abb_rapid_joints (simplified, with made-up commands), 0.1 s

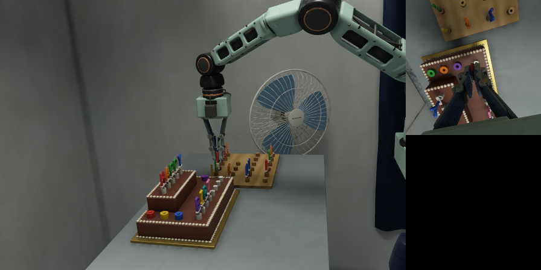R joints -22 50 -41 78 34 65 66, 617 -25 147, 0 0 -100, -100 -1 0, 6. Torso joints 441. Base. Camera 302 1108 539, 29 -92 -27, -96 -28 -8
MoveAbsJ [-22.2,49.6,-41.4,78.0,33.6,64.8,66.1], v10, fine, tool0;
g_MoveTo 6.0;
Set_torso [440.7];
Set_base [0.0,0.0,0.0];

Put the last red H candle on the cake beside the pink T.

MoveAbsJ [-27.1,49.3,-40.9,78.1,33.4,64.8,71.4], v400, fine, tool0;
g_MoveTo 0.0;
